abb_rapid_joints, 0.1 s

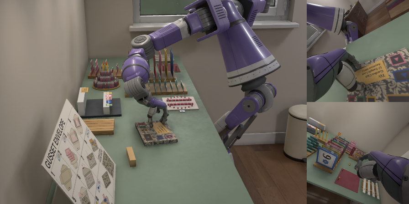R joints 134 97 -95 129 104 -57 -4, 394 -279 282, 2 14 -99, 81 58 10, 0, tips 33 78 94, 29 110 121, 5 40 64, -10 38 59. L joints 89 47 123 72 -104 -104 124, 67 562 34, 11 -10 -99, 31 95 -6, 41, tips 15 -18 124, 23 -74 125, 6 -74 125, -10 -40 66. Torso joints 414. Base. Camera -805 1774 730, 55 -75 -37, -81 -59 -1
T_ROB_R: MoveAbsJ [134.0,97.2,-95.2,128.9,103.8,-57.5,-3.5], vmax, fine, tool0;
T_ROB_R: g_MoveTo 0.0;
T_ROB_R: Set_thumb [33.0,78.4,94.2];
T_ROB_R: Set_index [28.6,109.9,121.2];
T_ROB_R: Set_middle [5.2,39.7,64.3];
T_ROB_R: Set_ring [-9.7,38.0,59.0];
T_ROB_L: MoveAbsJ [89.3,47.3,123.0,71.5,-103.8,-103.7,123.8], vmax, fine, tool0;
T_ROB_L: g_MoveTo 41.5;
T_ROB_L: Set_thumb [14.9,-17.6,124.4];
T_ROB_L: Set_index [23.4,-74.0,125.3];
T_ROB_L: Set_middle [6.4,-74.2,125.0];
T_ROB_L: Set_ring [-9.7,-39.9,65.8];
Set_torso [413.8];
Set_base [0.0,0.0,0.0];

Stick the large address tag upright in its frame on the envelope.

T_ROB_R: MoveAbsJ [134.0,97.2,-95.2,129.0,103.8,-57.5,-3.5], vmax, fine, tool0;
T_ROB_R: Set_thumb [33.0,78.4,95.0];
T_ROB_R: Set_index [28.6,110.6,121.0];
T_ROB_R: Set_middle [5.2,39.7,64.2];
T_ROB_R: Set_ring [-9.7,38.0,59.1];
T_ROB_L: MoveAbsJ [89.1,47.4,123.1,71.0,-104.0,-104.1,124.2], vmax, fine, tool0;
T_ROB_L: g_MoveTo 39.7;
T_ROB_L: Set_thumb [15.7,-18.9,124.5];
T_ROB_L: Set_index [23.3,-74.1,125.2];
T_ROB_L: Set_middle [6.5,-74.1,125.0];
T_ROB_L: Set_ring [-9.8,-40.6,65.6];
Set_base [0.1,0.1,0.0];
